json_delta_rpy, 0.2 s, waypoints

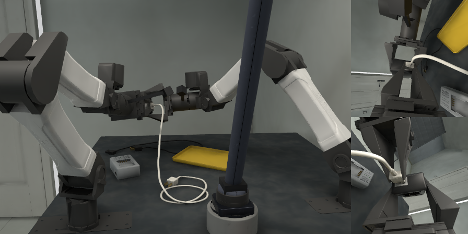R 404 166 185, 1 100 -6, 29 5 96, 65. L 361 144 186, 90 -34 -26, -29 -4 -96, 19. Camera -570 170 363, 97 -10 -22, -11 -99 -2

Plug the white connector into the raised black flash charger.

{"right": {"position": {"x": -1.5, "y": -0.4, "z": 0.2}, "rotation": {"roll": 0.0, "pitch": 0.2, "yaw": 0.2}, "grip": 0.73}, "left": {"position": {"x": 0.7, "y": 1.0, "z": -0.4}, "rotation": {"roll": 0.0, "pitch": 0.1, "yaw": 0.3}, "grip": 0.19}}
